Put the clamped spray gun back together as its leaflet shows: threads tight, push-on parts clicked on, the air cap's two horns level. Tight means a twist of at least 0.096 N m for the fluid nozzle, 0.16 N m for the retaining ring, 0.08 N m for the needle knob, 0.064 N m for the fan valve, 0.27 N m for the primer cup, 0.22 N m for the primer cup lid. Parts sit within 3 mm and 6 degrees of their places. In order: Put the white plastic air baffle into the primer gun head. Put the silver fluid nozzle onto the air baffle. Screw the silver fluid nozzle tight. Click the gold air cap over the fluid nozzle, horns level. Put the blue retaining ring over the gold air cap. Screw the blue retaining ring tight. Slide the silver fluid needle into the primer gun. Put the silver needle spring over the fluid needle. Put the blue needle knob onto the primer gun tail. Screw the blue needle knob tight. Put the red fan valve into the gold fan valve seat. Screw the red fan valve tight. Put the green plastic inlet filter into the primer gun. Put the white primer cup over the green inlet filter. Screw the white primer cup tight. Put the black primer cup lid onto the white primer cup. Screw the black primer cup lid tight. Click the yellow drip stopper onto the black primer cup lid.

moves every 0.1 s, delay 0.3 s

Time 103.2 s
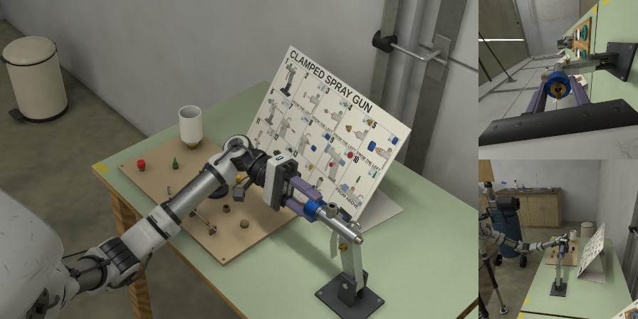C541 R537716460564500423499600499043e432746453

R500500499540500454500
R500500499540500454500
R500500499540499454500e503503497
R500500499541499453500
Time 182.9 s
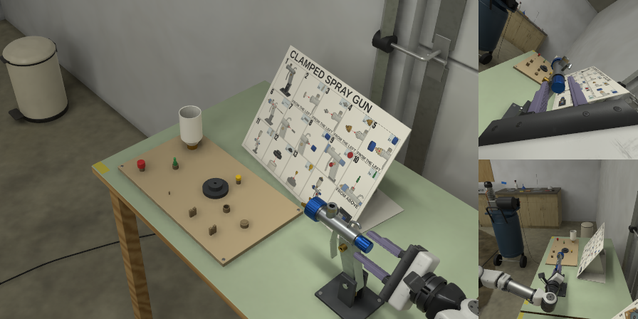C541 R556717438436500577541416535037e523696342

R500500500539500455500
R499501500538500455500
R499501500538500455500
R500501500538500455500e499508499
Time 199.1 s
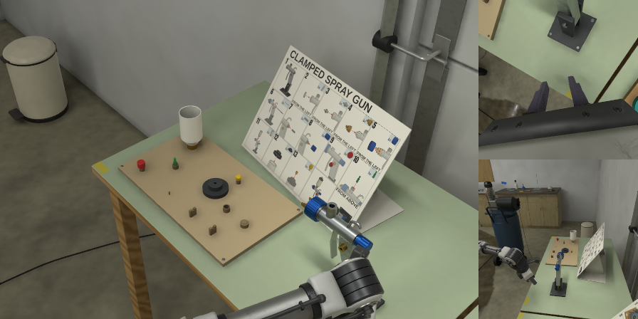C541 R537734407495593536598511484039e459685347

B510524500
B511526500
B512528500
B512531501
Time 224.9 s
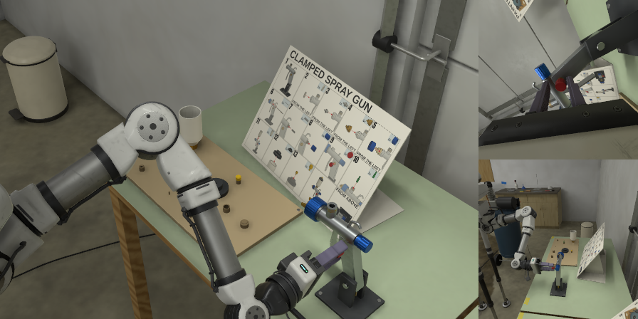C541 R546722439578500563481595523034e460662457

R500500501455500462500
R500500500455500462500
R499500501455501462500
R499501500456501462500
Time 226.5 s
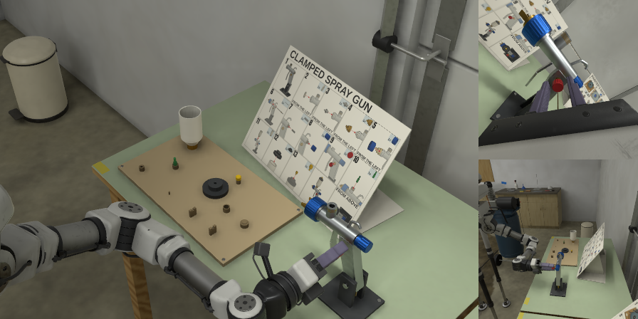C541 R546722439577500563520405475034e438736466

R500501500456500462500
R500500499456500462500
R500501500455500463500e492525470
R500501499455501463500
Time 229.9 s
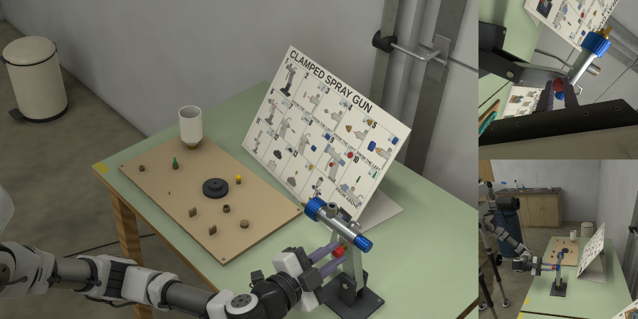C541 R545722439577500563463419546019e432753452

R502499500548501539500
R502499499547501539500
R502499499547501538500e516449519
R502499499547501538500
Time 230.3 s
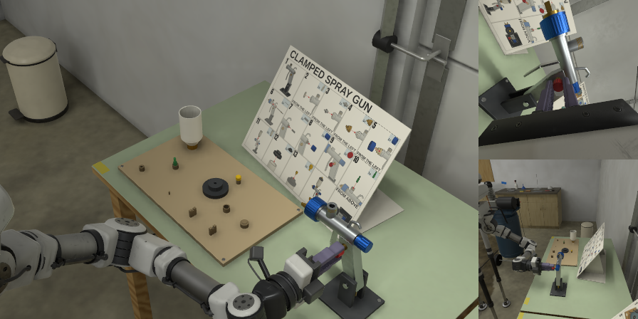C541 R545723439577501564514402484019e437739464

R502499499548501539500
R502499499548501539500
R502499499548501538500e517441501
R502498499547501538500
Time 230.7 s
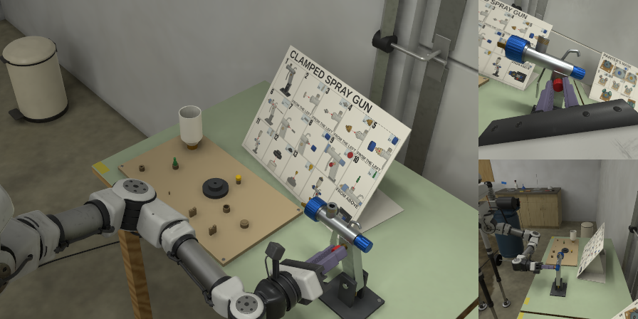C541 R545723439577501564556451433019e443719472

R502498499547501539500
R502498499547501539500
R502498499547501539500
R502498498547501538515
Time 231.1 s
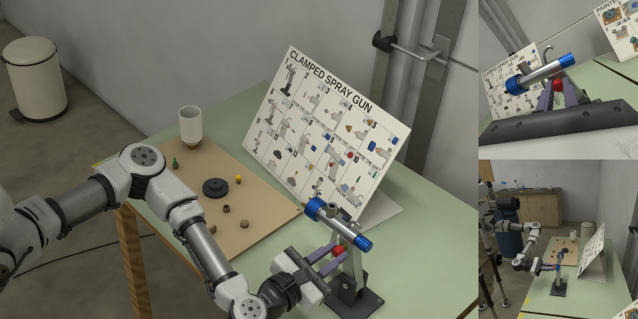C541 R546723439577500564560533427019e450697472

R502498498547501538500
R501497498545501536500
R501497499530501524500
R501497499510501507500
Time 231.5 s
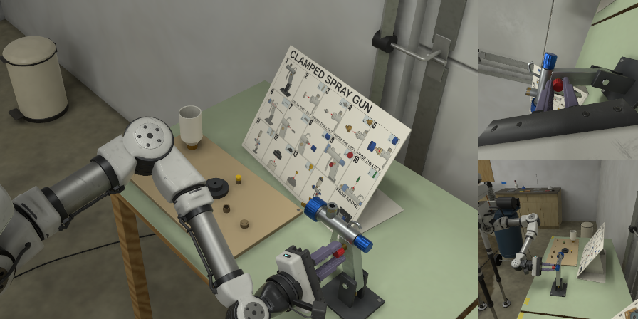C541 R546723440577501564523593471019e456677466

R500501499485501487500
R500501499467501473500e493527517
R500501500457500465500
R500500500455500463500
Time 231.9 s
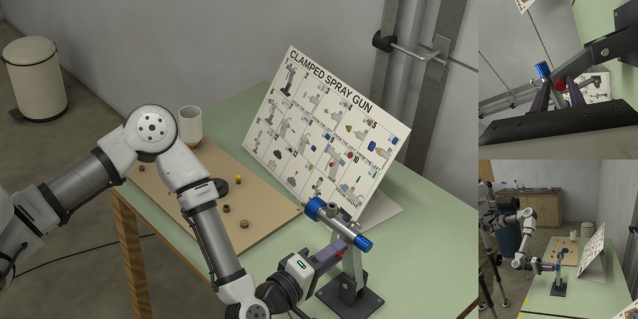C541 R546722440577500563490599512034e459666459

R500500501455500462500
R500500501456501462500
R500500501456501463500
R500501500456501463467
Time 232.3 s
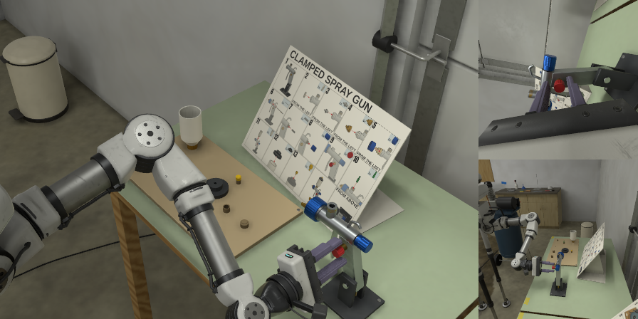C541 R546723439577501563531587461034e455679467

R500501500456500463500
R500501500459500465500e486548500
R500500501474500477500
R500500500490500490500
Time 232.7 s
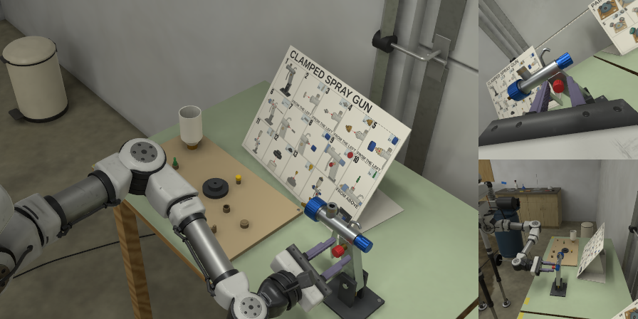C541 R546722439578501563561524424034e448699473

R500500500
hold
hold
hold
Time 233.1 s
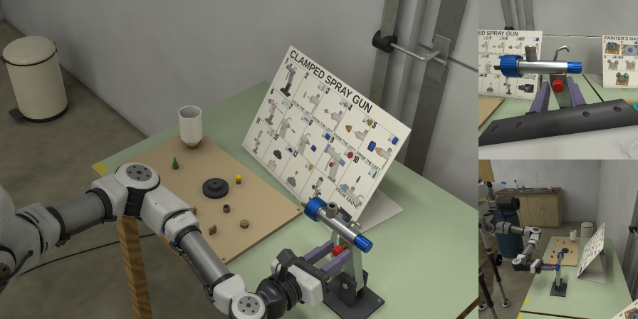C541 R546722439578499563561474425034e445712473

hold
R500499499514500513500
R500499499529500525500
R500499498538500532500
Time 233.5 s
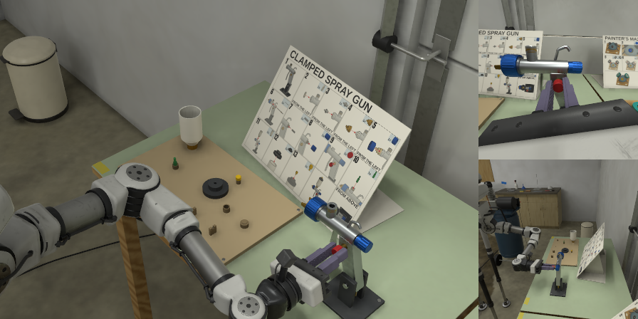C541 R546723440577499563561474425019e445712473

R500499498538501531500e514454496
R500500500500500500500
hold
hold
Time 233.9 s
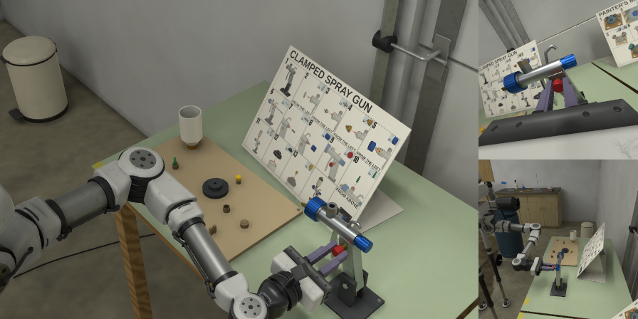C541 R546723440577500563562523425019e448702473

hold
hold
R500501500501500502500
R500501500512500511500
R500500500522500519500
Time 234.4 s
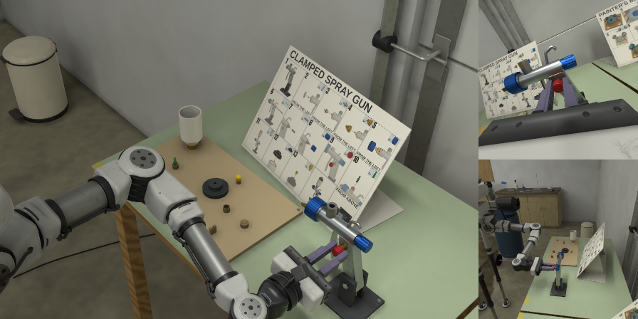C541 R546722440577500564563516424019e448702473

R500500500519500516500
hold
R500500500502500502500
hold
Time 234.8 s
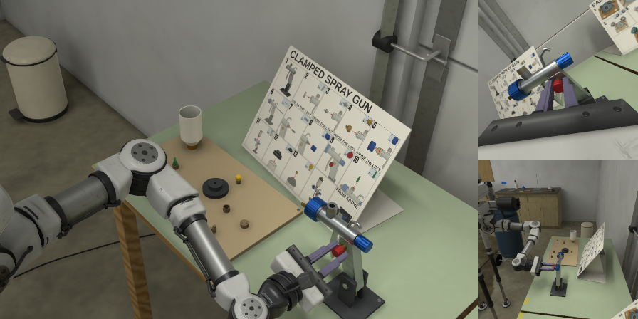C541 R546723439577500563558539429019e450697473

hold
R499500500500500500517
hold
hold
hold
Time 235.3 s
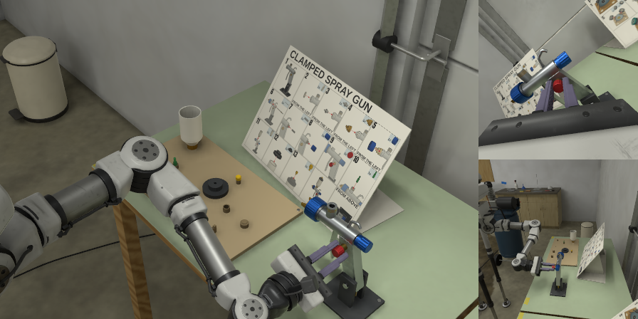C541 R546723439577500564557543430019e450695472

hold
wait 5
R496500497
R491500493
R485501492498500502500
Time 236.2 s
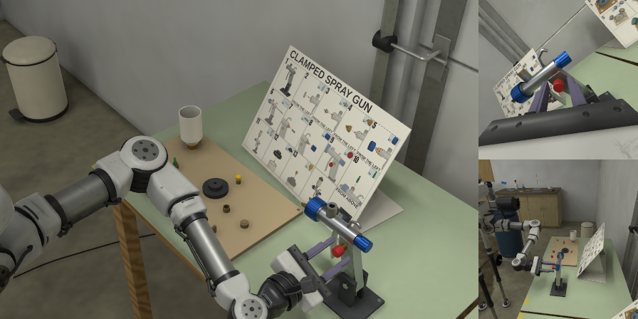C541 R546723439577500564557543431036e450695472

R481502496495500503500
R475503506489499506500
R469505516484498510497
R461506528478497514500
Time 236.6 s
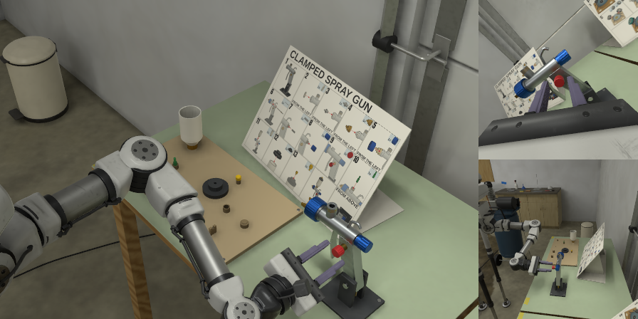C541 R541723437577502564557543430036e450695472

R454508535474496516500
R449509541472494517500
R447509544472493517500
R448509547473492516500
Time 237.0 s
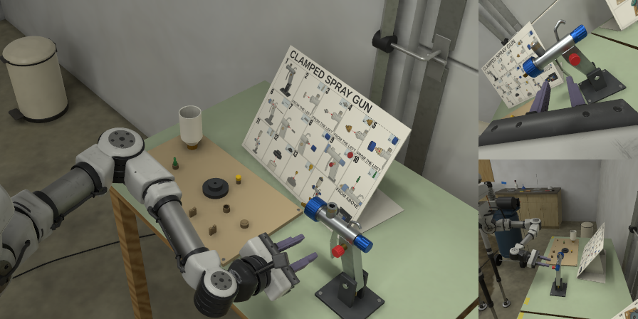C541 R528725445573529562553534422033e438696481

R448509548475491515497
R449508550478490514500
R450508551480489513500
R452508552483488511500
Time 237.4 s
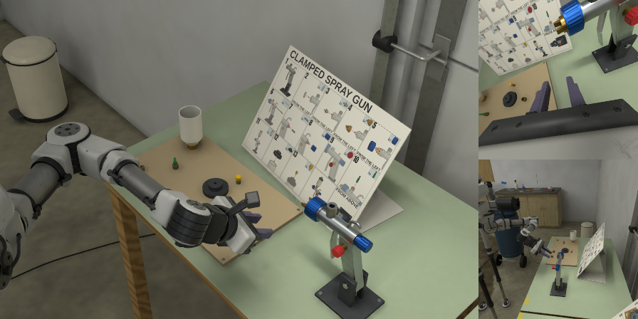C541 R508728462557565550555515418030e411700492

R453508553485488509500
R455508554488487508500
R456508555490487506497
R458509556493487505500
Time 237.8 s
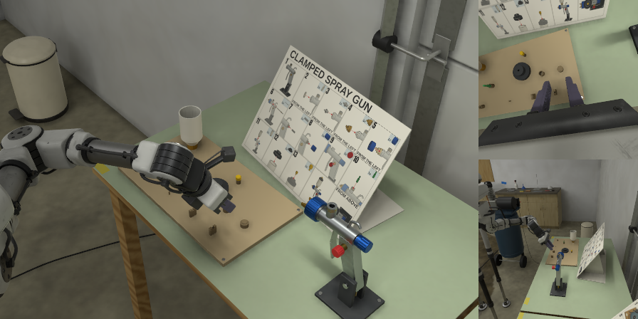C541 R488731482538585538565505424030e387703494

R459509557495487503500
R461510558498486501500
R464511559500486500500
R469513555502488499500e479505492
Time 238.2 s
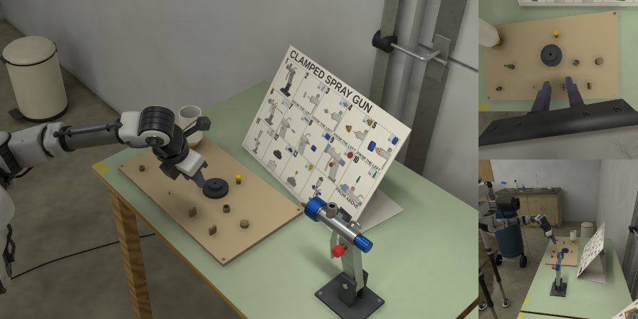C541 R471735505524592531577501437030e371705491

R475514549504490498500e484505493
R485516537504493497500e491507495
R494518526503496498500
R501517515
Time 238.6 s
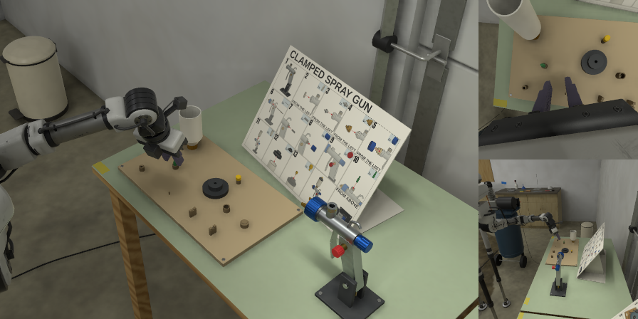C541 R458739527519592535587500451027e362707488

R502513508
R502507503
R501503501
R501501501
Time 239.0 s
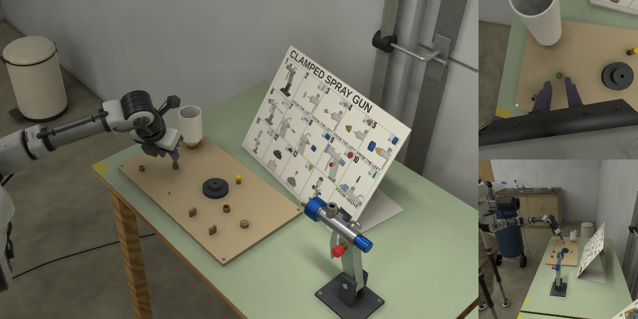C541 R456746537520590539590500456027e360710486

hold
hold
hold
hold
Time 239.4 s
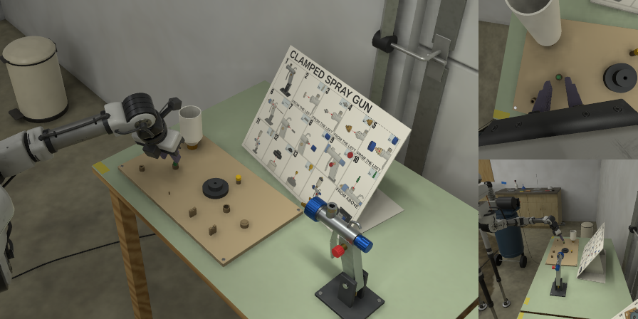C541 R456747538520590539590500456027e360711486

R503503504501499500500
R505507508
R506511509501500500500
R503512507
R501508504
hold
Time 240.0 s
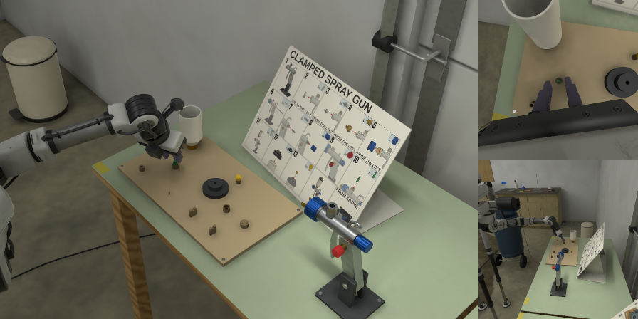C541 R457749539519590540590500456027e362712487

hold
R501500500500500499494
hold
R500500500
hold
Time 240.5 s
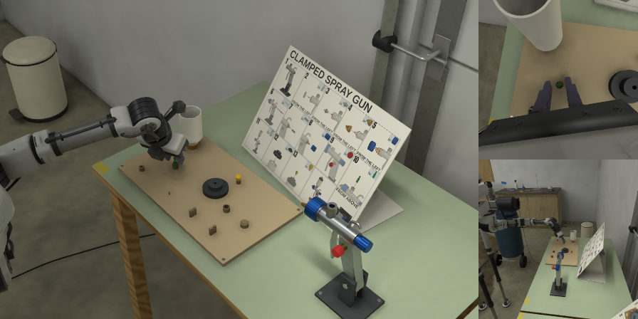C541 R458752541519590540590500456027e363713487

R499500500500500500494
hold
R500500500500500500495
hold
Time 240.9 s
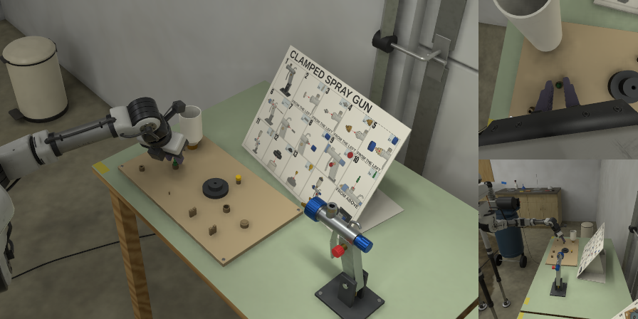C541 R458752541520589540590499456021e362713487

R500500500500500501497
R500500500
hold
R500500500500500499497
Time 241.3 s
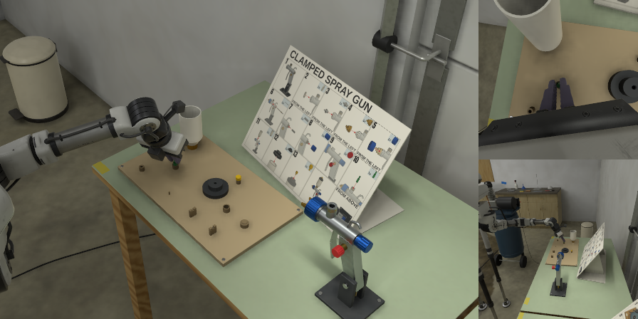C541 R458752541520589540590499456009e362713487

hold
R500500500
R500500500500500500504
hold
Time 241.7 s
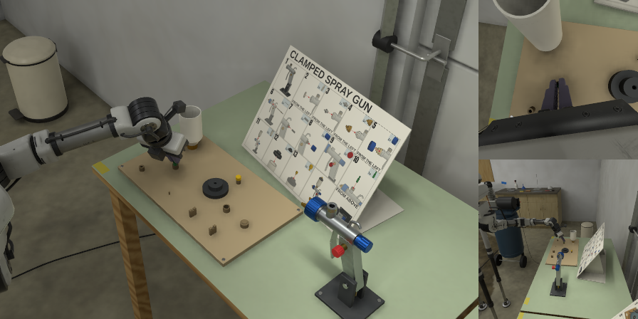C541 R458752541520589540590500456005e363713487

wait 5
R500494500
R501487499
R504478496500501500500
R509472490500502501500
R519466479500506501500
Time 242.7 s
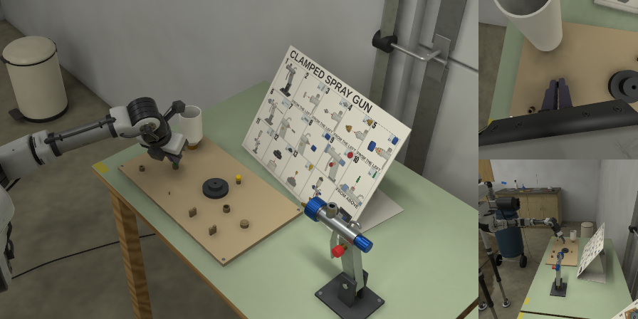C541 R458751541520589540590499456005e362713487

R529463467500509501500
R536462459500512501500
R540464454500513501500e525478510
R542465451500514500500e529478509
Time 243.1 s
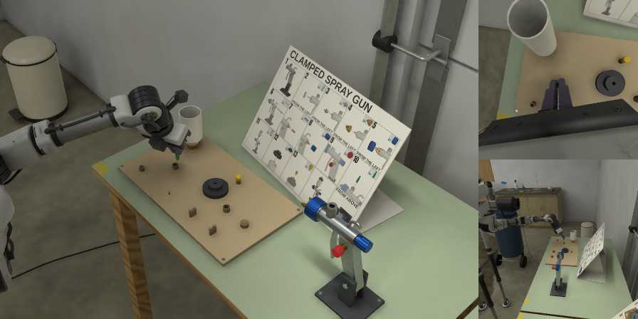C541 R461741537521589539588500453005e365708489

R543466450500514500500e534479508
R544468450499513500500e539481507
R545470450499513500500e542480506
R545472449499513500500e545479503
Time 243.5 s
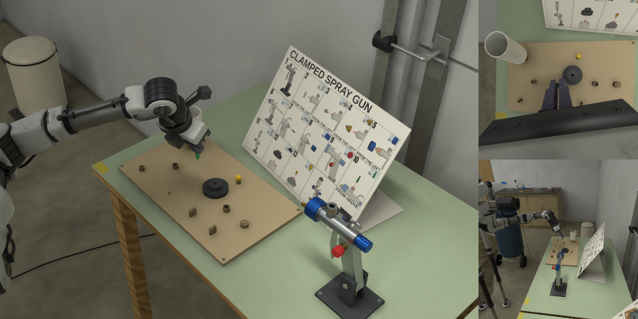C541 R476726519526589536579501438005e374700493

R545471449500513500500
R545470449500512499500
R545475449500512500500
R546475449500511499500
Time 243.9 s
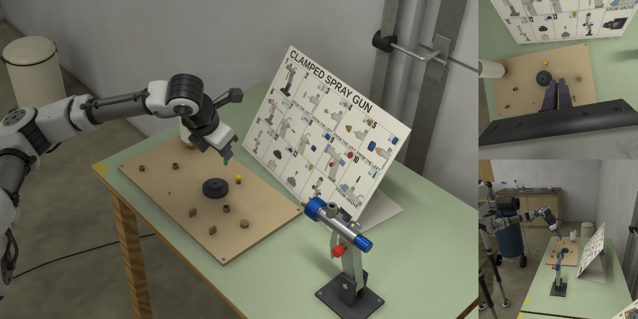C541 R494714499532590530566501425005e391692495

R546474449499511499500e549477487
R546475449499510499500e550478483
R545477450500509499500e549481480
R542481455500508499500e545487479
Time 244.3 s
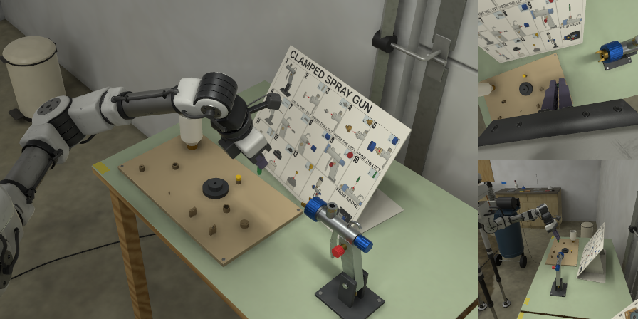C541 R511703479536590524553501415005e411684492

R536485462500506499500e536487480
R527492474499504499500
R519499484500503499500
R512506495
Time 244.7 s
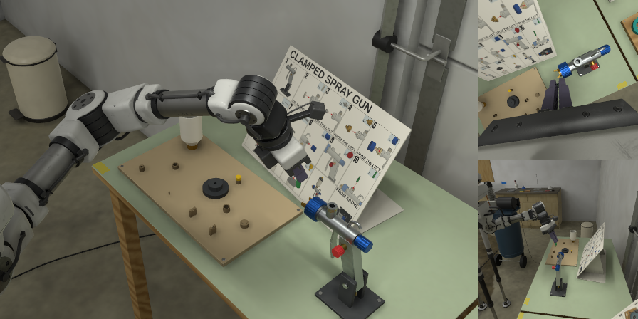C541 R529694459540590519542501409005e431676484

R508509500
R504507502
R502504501
hold
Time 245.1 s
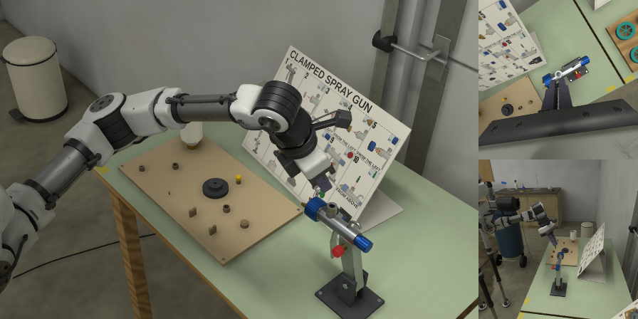C541 R538693451541589517538500407005e439674479

hold
hold
R500500500
hold
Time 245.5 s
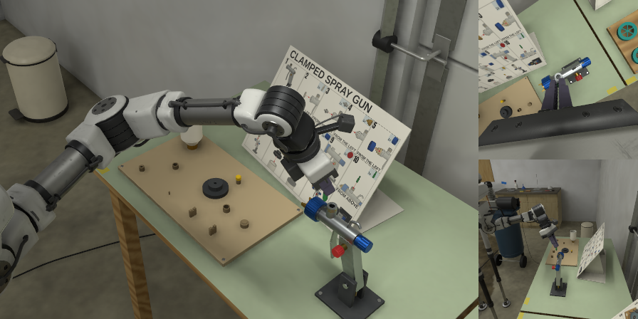C541 R539695452542589517538500407005e439675479

hold
R501500500
R502501501
R503502502
R504503502
R504503502
R504503502
R504503503
